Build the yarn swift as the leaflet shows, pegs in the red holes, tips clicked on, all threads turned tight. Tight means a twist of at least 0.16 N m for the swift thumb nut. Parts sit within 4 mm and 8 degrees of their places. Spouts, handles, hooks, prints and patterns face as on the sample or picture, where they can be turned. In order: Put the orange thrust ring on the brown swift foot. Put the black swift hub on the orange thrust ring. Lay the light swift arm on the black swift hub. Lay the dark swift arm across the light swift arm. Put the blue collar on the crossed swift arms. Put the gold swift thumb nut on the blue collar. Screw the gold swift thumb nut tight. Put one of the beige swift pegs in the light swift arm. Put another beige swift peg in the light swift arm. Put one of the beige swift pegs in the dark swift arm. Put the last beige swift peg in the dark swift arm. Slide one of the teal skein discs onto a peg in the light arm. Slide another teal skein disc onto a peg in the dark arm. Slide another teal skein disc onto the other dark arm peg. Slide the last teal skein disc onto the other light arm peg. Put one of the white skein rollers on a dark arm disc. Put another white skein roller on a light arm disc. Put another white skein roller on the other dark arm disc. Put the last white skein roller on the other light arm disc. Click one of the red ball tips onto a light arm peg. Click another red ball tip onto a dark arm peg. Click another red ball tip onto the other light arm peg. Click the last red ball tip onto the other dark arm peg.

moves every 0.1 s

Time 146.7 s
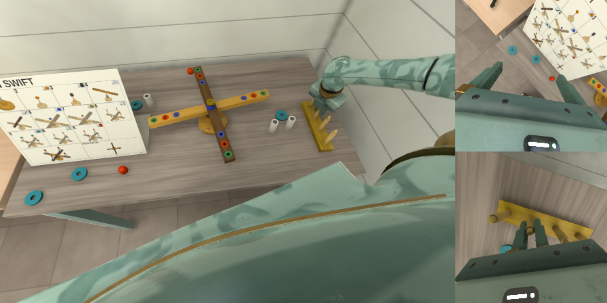C562 R590647370520597516560500420015e611556308 L373582284466587536573500568110e366542197

hold
R500488500
R497475500500498500500
R486468500500492500500e505485499
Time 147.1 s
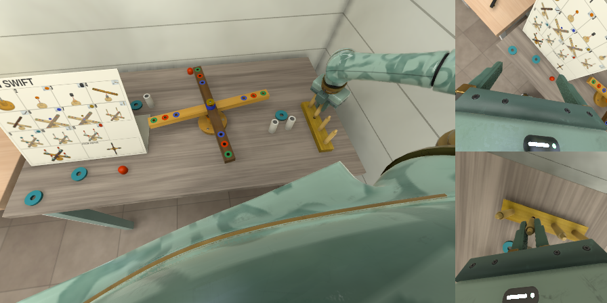C562 R588640370520597516562501422015e612553308 L373582284466587536573500568110e366542197

R473467501500486500500
R462471502500484500500
R455477503500482500500
R452481503500482500500
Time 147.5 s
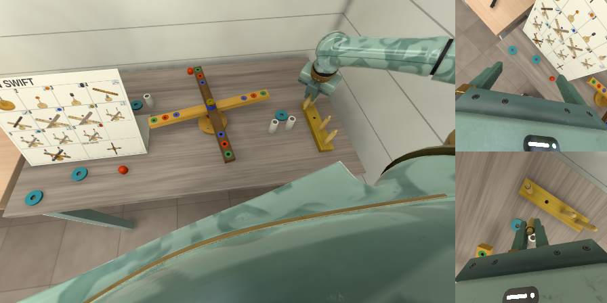C562 R571629371515597521580500440015e611550310 L373582284466587536573500568110e366542197

R451483502500482500500
R450483502500482500500
R450485502500482500500
R449485503500482500500
